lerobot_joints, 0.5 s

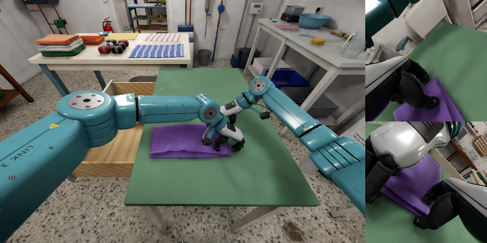R joints 68 28 -47 66 87 -82 -64, 581 -165 839, 1 1 -100, 3 100 1, 42, tips 15 18 125, 21 75 125, 4 75 125. L joints 93 -5 -101 68 100 -42 -22, 475 -169 838, 0 0 -100, -3 100 0, 49, tips 15 -15 124, 21 -79 125, 4 -79 125. Torso joints 241. Base. Head 0 46. Camera 175 0 1297, 70 0 -72, 0 -100 0
{"right_j1.pos": 68.0, "right_j2.pos": 27.9, "right_j3.pos": -47.2, "right_j4.pos": 65.6, "right_j5.pos": 86.7, "right_j6.pos": -81.9, "right_j7.pos": -64.3, "right_grip.pos": 44, "right_thumb_x.pos": 15.3, "right_thumb_y.pos": 18.1, "right_thumb_z.pos": 124.6, "right_index_x.pos": 20.9, "right_index_y.pos": 75.3, "right_index_z.pos": 125.3, "right_middle_x.pos": 4.3, "right_middle_y.pos": 75.5, "right_middle_z.pos": 125.1, "left_j1.pos": 92.9, "left_j2.pos": -4.7, "left_j3.pos": -100.8, "left_j4.pos": 67.5, "left_j5.pos": 99.7, "left_j6.pos": -42.5, "left_j7.pos": -21.6, "left_grip.pos": 52, "left_thumb_x.pos": 14.9, "left_thumb_y.pos": -14.5, "left_thumb_z.pos": 124.5, "left_index_x.pos": 20.7, "left_index_y.pos": -78.7, "left_index_z.pos": 125.1, "left_middle_x.pos": 4.1, "left_middle_y.pos": -79.2, "left_middle_z.pos": 124.7, "t1.pos": 241.1, "forward.pos": 0.0, "left.pos": 0.0, "turn_left.pos": 0.0, "pan.pos": 0.1, "tilt.pos": 45.9}

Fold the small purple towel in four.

{"right_j1.pos": 68.1, "right_j2.pos": 27.0, "right_j3.pos": -47.8, "right_j4.pos": 65.2, "right_j5.pos": 86.0, "right_j6.pos": -81.7, "right_j7.pos": -63.8, "right_grip.pos": 26, "right_thumb_x.pos": 15.3, "right_thumb_y.pos": 27.2, "right_thumb_z.pos": 124.6, "right_index_x.pos": 21.0, "right_index_y.pos": 67.0, "right_index_z.pos": 125.3, "right_middle_x.pos": 4.4, "right_middle_y.pos": 67.0, "right_middle_z.pos": 124.8, "left_j1.pos": 92.5, "left_j2.pos": -3.1, "left_j3.pos": -100.8, "left_j4.pos": 69.1, "left_j5.pos": 99.4, "left_j6.pos": -42.0, "left_j7.pos": -21.7, "left_grip.pos": 36, "left_thumb_x.pos": 15.4, "left_thumb_y.pos": -22.1, "left_thumb_z.pos": 124.4, "left_index_x.pos": 20.7, "left_index_y.pos": -71.2, "left_index_z.pos": 125.1, "left_middle_x.pos": 4.2, "left_middle_y.pos": -71.2, "left_middle_z.pos": 124.7, "t1.pos": 240.7, "forward.pos": -0.1, "left.pos": -0.1, "turn_left.pos": 0.0, "pan.pos": 0.0, "tilt.pos": 45.8}
